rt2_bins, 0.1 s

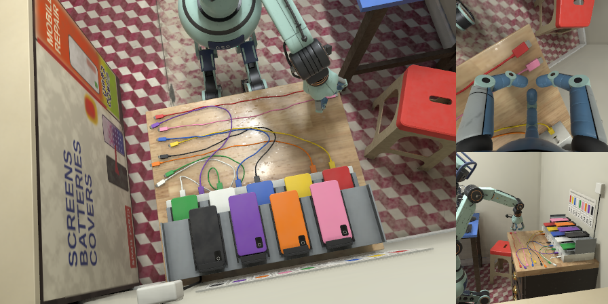R 452 248 42, 0 33 -94, 84 52 18, 16, tips 0 -16 133, 14 8 133, -14 8 133. Base. Camera 867 -41 1054, -28 -2 -96, 17 98 -7

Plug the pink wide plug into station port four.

0 127 128 128 128 128 129 226 128 128 128 128 128 128 128 128 128 128 128 128
